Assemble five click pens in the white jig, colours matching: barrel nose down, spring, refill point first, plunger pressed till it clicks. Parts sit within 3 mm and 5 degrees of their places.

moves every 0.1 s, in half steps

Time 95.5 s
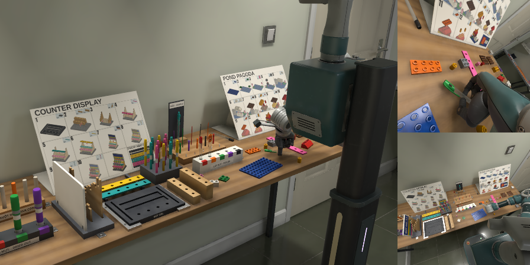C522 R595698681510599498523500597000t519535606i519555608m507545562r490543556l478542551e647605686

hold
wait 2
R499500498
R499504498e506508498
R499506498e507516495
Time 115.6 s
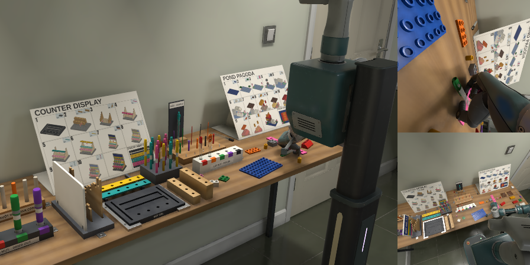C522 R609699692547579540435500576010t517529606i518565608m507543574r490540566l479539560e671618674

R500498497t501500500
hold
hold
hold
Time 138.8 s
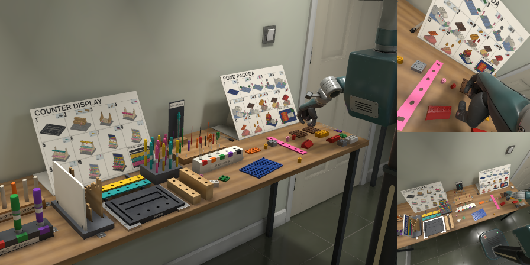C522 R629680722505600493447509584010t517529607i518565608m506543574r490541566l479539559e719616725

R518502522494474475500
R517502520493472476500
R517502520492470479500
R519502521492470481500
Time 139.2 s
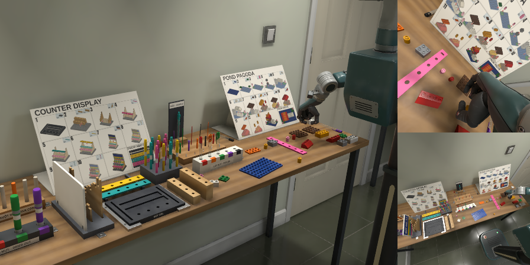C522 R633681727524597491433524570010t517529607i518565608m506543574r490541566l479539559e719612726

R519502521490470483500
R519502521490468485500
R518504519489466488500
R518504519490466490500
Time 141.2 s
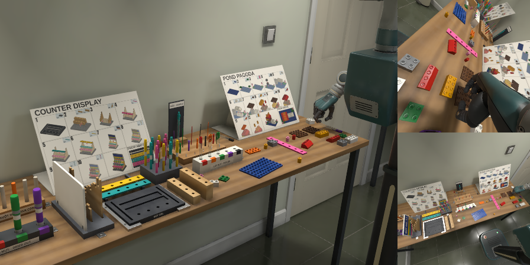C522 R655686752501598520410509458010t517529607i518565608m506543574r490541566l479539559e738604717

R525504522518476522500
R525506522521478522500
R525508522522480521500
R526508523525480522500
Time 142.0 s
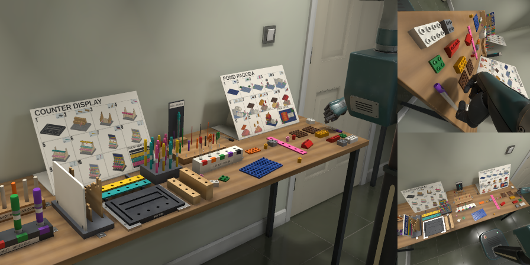C522 R666691766465583544422500437010t517529607i518565608m506543574r490541566l479539559e744603712

R522526521
R510516510
hold
R500498497
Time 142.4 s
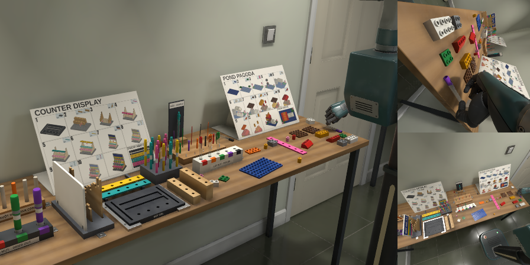C522 R668694769463582544423499437010t517529607i518565608m506543574r490541566l479539559e743606713

hold
hold
R497502495
R494504495502502499500
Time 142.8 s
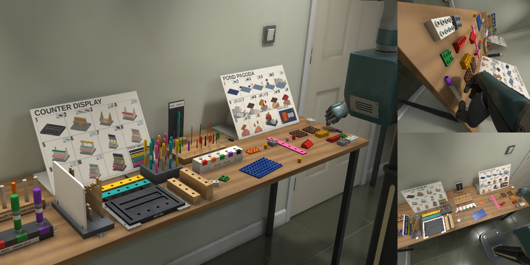C522 R668695768464582544423500437010t517529607i518565608m506543574r490541566l479539559e743606713

R493506493
R497508495500502500500
R498510497
R499508498
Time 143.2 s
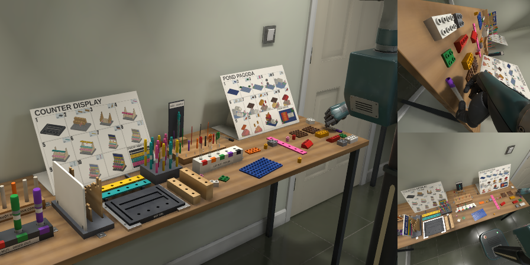C522 R667697768465582545422500438010t517529607i518565608m506543574r490541566l479539559e743607713

R498508497
R499508496e499518496
R500510497
R502510496
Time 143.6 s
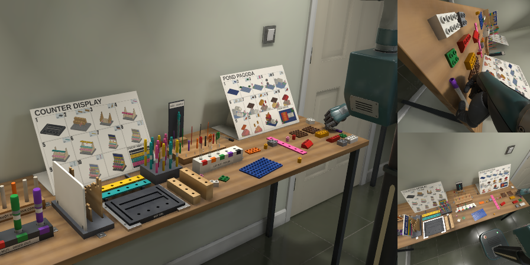C522 R667699768464582545422500438010t517529607i518565608m506543574r490541566l479539559e742610712

R499508498
R499508498
R500498497
Ri499501501
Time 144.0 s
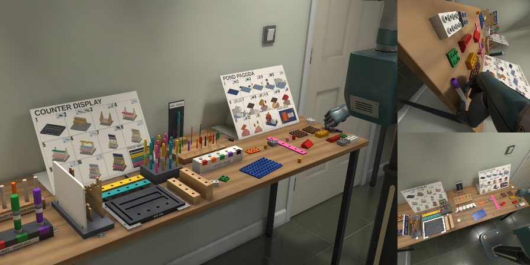C522 R667699768465582545422500438010t517529607i518565608m506543574r490541566l479539559e742610712

hold
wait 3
Rt500501500i500499500
Rt500505500i500495500
Ri501495500
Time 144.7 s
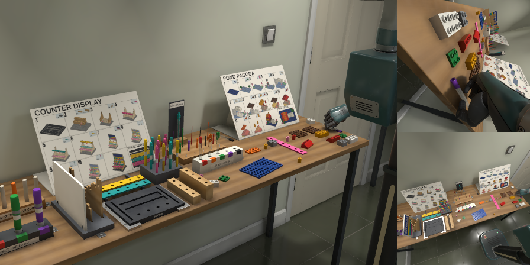C522 R667699768464582545422500438006t517532607i518562608m506543574r490541566l479539559e742610712

Ri501495500
Rt500502500i501495500
Ri500495500
Rt500502500i500495500
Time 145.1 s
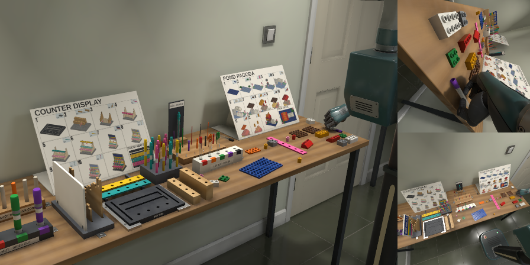C522 R667699768464582545422500438001t517534607i518557608m506543574r490541566l479539559e742610712

R499500498t500499499i500499499
Rt501503498i501497498m500500499r500500498l500500499
R497502500t501506496i501494496m500500497r500500497l501500497
Rt501507496i501493496m500500497r500500497
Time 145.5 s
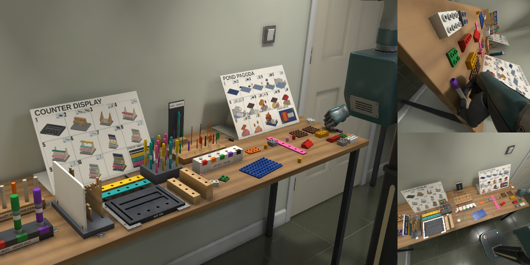C522 R667700768465582545422500438000t518534606i519556607m506543572r490540564l479539557e742610713

R499502498t501508496i502492496m500500497r500500497l501501497
Rm500500497r500500497
R499502498i501492497m500500497r500500497l500500498
Rm500500497r500500497l500500498
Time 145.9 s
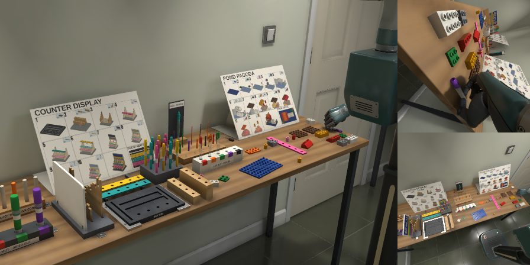C522 R667700768464582545422500438000t518534606i519556607m506543568r490540560l479540555e742611713

hold
R499504498m500500497r500501497l500501498
hold
hold
Rm500501498r499501499l500501499
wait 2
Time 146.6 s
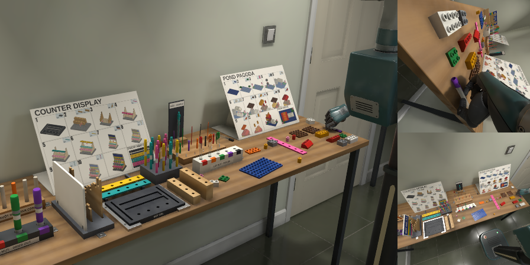C522 R667700768464582545422500438001t518535606i519556607m507544563r490542557l478542552e742611713

R499490498m500501499r500501499
R499472498
R499452498t500507497i501494497r500501499l500500499
R500438497t500504498i501496498
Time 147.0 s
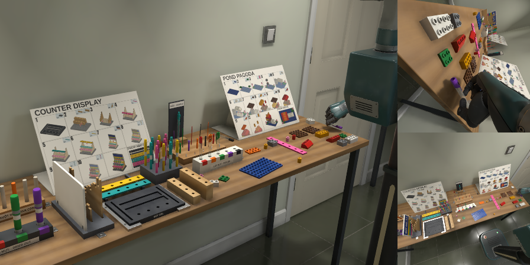C522 R667693768465582545422500438001t517535606i519556608m507545563r490543556l478542551e743607712

R498428497i501497498m500500501
R498426497r500500501l501500501
R500440497
R499458498
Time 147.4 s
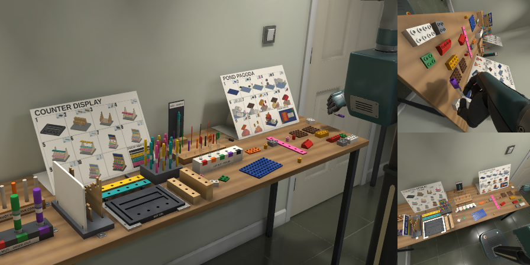C522 R667679768465582545422500438001t517535606i519556608m506545563r490543557l478542552e747600710

R499480498
hold
hold
hold
R499498496
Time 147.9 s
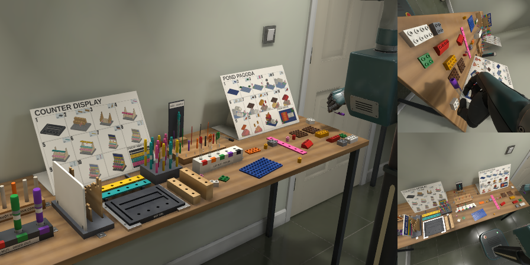C522 R667678769465582545422500438001t517535606i519556608m506545563r490543557l479542552e748599710

B500506500
B500517500
B500531500
B500542500
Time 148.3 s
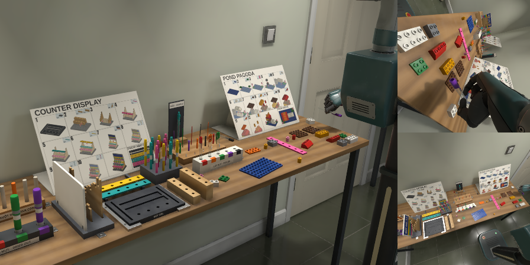C522 R660678763464582544422500438001t517535606i519556608m506545563r490543557l479542552e743599705

B500551500
B500558499
B501562499
B501564499
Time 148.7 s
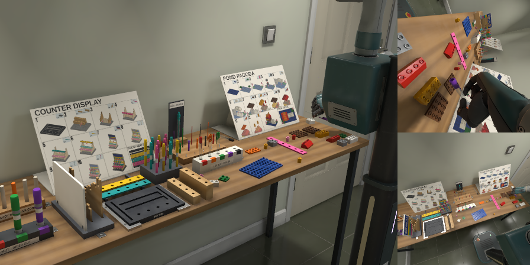C522 R640678746465582545422500438001t517535606i519556608m506545563r490543557l479542552e724599690

B500563500
B500561500
B500556500
Rt500503499i500496498m500499501 B500548499
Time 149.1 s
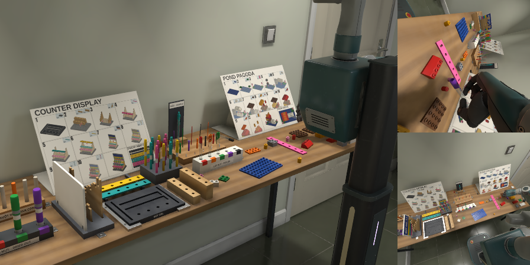C522 R620678730465582545422500438001t517535606i519556608m506545563r490543557l479542552e703599673

B500538499
B500527500
B500516500
hold
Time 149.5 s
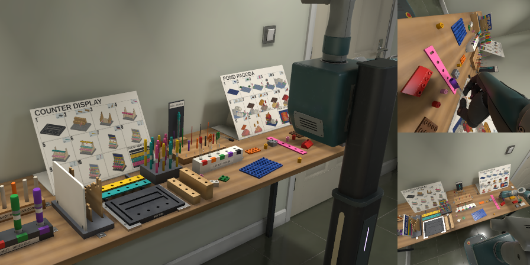C522 R612678723465582545422500438001t517534606i519556608m507544564r490543557l479542552e693599664

hold
hold
hold
hold
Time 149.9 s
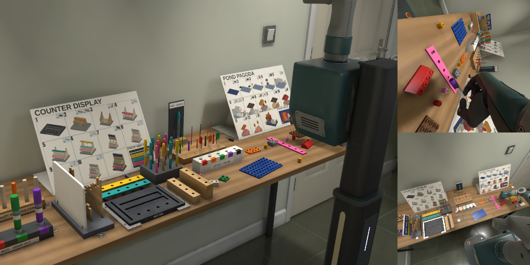C522 R613678723465582545421500438001t517534606i519556608m507544564r490543557l479542552e694599664

hold
hold
hold
R485490486497502500500
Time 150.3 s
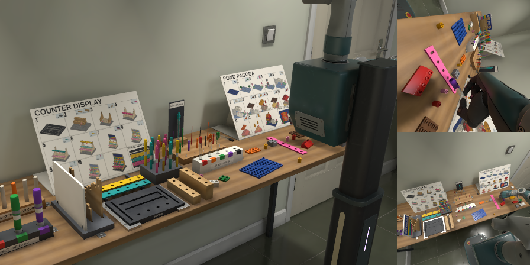C522 R613678723465582545421500438001t517534606i519556608m507544564r490543557l479542552e694599664

R470480475493504497500
R462480470484510492500
R462484470475514488500
R462488470472518488500
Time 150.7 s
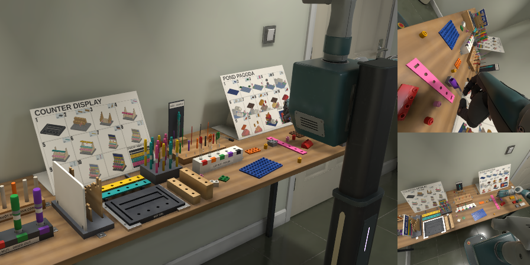C522 R605674717474590535417497445001t517534606i519556608m507544564r490543557l479542552e692599665

R464490474472522488500
R463490472474524487500
R466490473475524488500
R468492471475526488500
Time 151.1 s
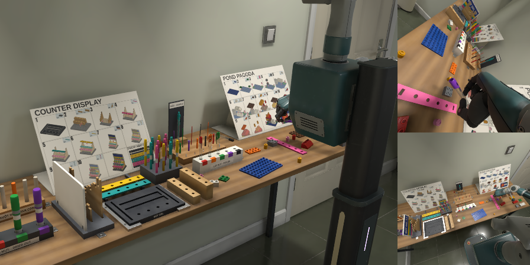C522 R598673711488597520408496461001t517534606i519556608m507544564r490543557l479542552e689602668

R469492473476528490500
R467492474479528491500
R470494475480530492500
R470494475479532495500
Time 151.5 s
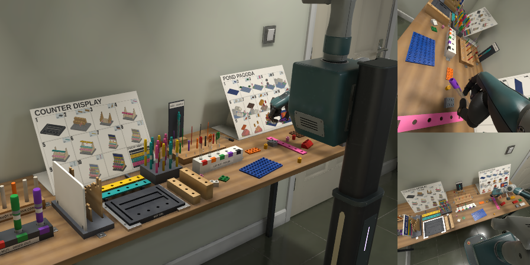C522 R592672705498600505402499482001t517534606i519556608m507544564r490543557l479542552e685605670

R470492475479532495500
R470492475480532497500
R470494475483534500500
R473494475484534502500
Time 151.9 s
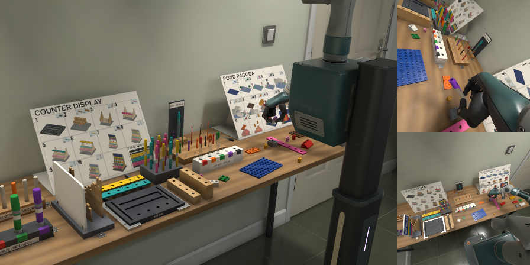C522 R586671700499600492400500507001t517534606i519556608m507544564r490543557l479542552e683606672

R474494474483532504500
R473494475483532507500
R473496475483532507500
R473496475483532510500
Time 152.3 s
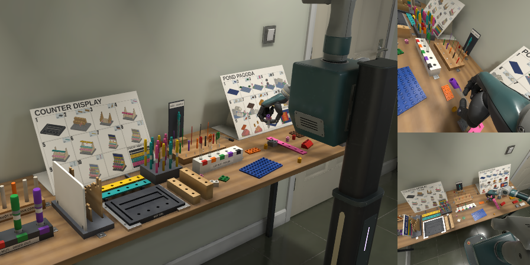C522 R579670695491598480405498531001t517534606i519556608m507544564r490543557l479542552e683606672

R472496474484532512500
R472494474482532513500
R470494475482530515500
R470496475483528517500e502500499
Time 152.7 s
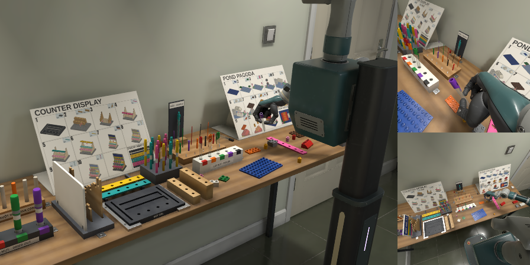C522 R573669690476592471415495553001t517534606i519556608m507544564r490543557l479542552e683607671

R472496474483528517500
R472496474481526518500
R470496472479524519500
R470496472478524521500
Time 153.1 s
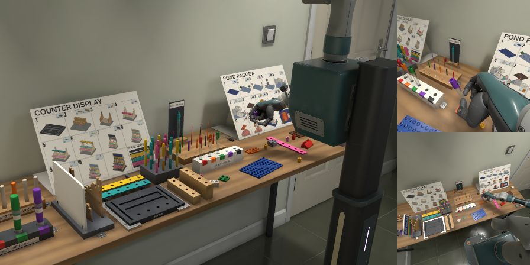C522 R566668684457583464428493569001t517534606i519556608m507544564r490543557l479542552e683609671

R468496471478522521500
R466498470478522521500
R466498470476520522500
R465498468477520523500
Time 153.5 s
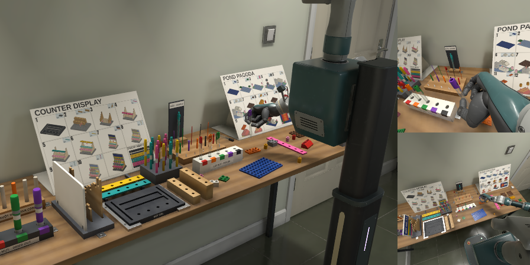C522 R558666678439568459441495580001t517534606i519556608m507544564r490543557l479542552e682616670

R463500465477518523500
R455500461478516521500
R446498455483514517500
R433500447490508510500e452584477
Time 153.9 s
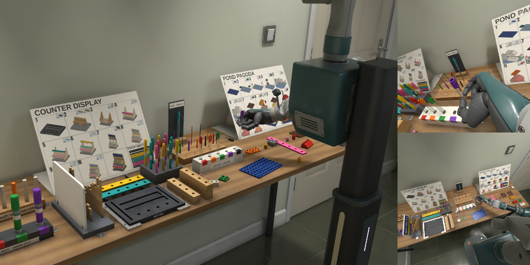C522 R547666669426553458450500587001t517534606i519556608m507544564r490543557l479542552e678633664

R427504441e440576484
R439510452e445558485
R463514468e465538485
R483508483
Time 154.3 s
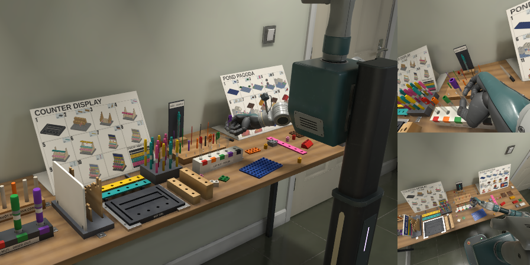C522 R535668661426552458450500587001t517534606i519556608m507544564r490543557l479542552e667647660

hold
R500500497
hold
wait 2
R498510497500500497500
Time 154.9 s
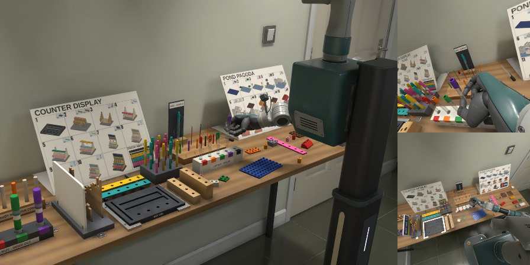C522 R535668661426552458450500587001t517534606i519556608m507544564r490543557l479542552e666648660

R495518496501500494500
R497522495501500494500
R498520497
R500520497
